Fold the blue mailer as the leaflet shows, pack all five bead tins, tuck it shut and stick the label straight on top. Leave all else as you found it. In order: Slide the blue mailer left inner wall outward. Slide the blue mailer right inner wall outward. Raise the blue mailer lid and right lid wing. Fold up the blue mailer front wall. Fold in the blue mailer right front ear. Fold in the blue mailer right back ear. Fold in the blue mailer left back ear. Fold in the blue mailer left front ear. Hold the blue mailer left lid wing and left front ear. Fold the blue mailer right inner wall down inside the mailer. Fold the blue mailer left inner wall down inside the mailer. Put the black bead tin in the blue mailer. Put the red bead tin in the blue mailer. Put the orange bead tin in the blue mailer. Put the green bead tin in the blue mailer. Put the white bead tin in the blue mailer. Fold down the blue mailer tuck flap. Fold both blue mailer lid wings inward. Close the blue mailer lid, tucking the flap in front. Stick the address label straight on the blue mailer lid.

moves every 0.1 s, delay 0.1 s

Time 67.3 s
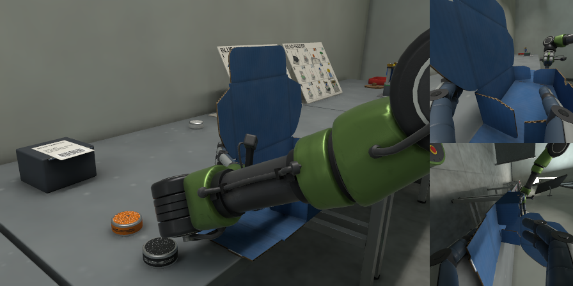C518 R593567453428524435482403484070t500455646i512543647m488543647e651518405 L521560407526499597596514475126t500575645i512426646m488426646e549511317

R469450490491495509500
R466459486489495511500t500502500
R466469482487495514500 Lt500502499
R469486478486496514500t500503500 Li500502501
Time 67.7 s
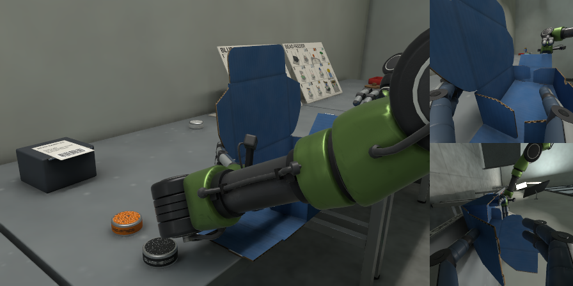C518 R584549450430511430492401493071t500454646i512543647m488543647e649518406 L521560407526499597596514475126t500575645i512426646m488426646e549511317

R472501475487498513500
R476509475491499509500 L504504498506500507500
R481508478495500505500 L504502497508500510500t500503500
R488505486 L504500497509500513500i500502501
